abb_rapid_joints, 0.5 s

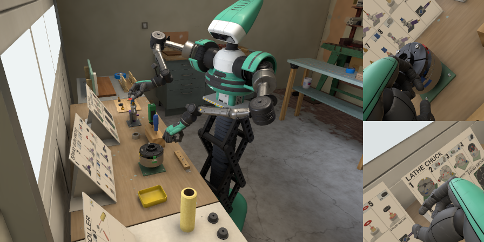R joints 116 53 -130 131 -152 88 3, 501 -221 323, 79 21 -57, 25 -97 0, 7, tips 15 31 125, 16 63 125, 6 43 74, -10 40 66, -22 39 59. L joints 71 44 -99 117 34 -54 60, 411 35 129, 1 0 -100, -86 51 -1, 7, tips 17 -31 106, 18 -63 108, 7 -43 74, -10 -41 66, -21 -39 59. Torso joints 414. Base. Camera 1074 959 832, -55 -71 -45, -80 60 3
T_ROB_R: MoveAbsJ [115.8,53.0,-129.8,130.9,-151.8,88.0,3.4], vmax, fine, tool0;
T_ROB_R: g_MoveTo 7.5;
T_ROB_R: Set_thumb [14.8,30.7,124.5];
T_ROB_R: Set_index [15.6,63.0,125.2];
T_ROB_R: Set_middle [6.0,43.2,74.3];
T_ROB_R: Set_ring [-9.7,40.5,65.8];
T_ROB_R: Set_little [-21.5,39.2,59.2];
T_ROB_L: MoveAbsJ [70.9,43.8,-98.9,116.8,33.7,-54.3,60.5], vmax, fine, tool0;
T_ROB_L: g_MoveTo 7.2;
T_ROB_L: Set_thumb [17.3,-31.1,106.2];
T_ROB_L: Set_index [18.0,-63.1,107.6];
T_ROB_L: Set_middle [6.5,-43.4,73.8];
T_ROB_L: Set_ring [-9.5,-40.8,65.8];
T_ROB_L: Set_little [-20.8,-39.2,59.4];
Set_torso [414.4];
Set_base [0.0,0.0,0.0];

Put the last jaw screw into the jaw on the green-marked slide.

T_ROB_R: MoveAbsJ [115.8,53.0,-129.8,131.0,-151.7,88.1,3.4], vmax, fine, tool0;
T_ROB_R: g_MoveTo 7.0;
T_ROB_R: Set_thumb [14.7,30.7,124.5];
T_ROB_R: Set_index [15.5,62.8,125.1];
T_ROB_R: Set_middle [5.8,43.5,73.8];
T_ROB_R: Set_little [-21.3,39.3,59.2];
T_ROB_L: MoveAbsJ [64.0,51.1,-103.6,118.9,24.7,-43.9,56.0], vmax, fine, tool0;
T_ROB_L: g_MoveTo 6.9;
T_ROB_L: Set_index [17.6,-63.2,107.5];
T_ROB_L: Set_middle [6.5,-43.5,74.0];
T_ROB_L: Set_little [-20.6,-39.2,59.5];
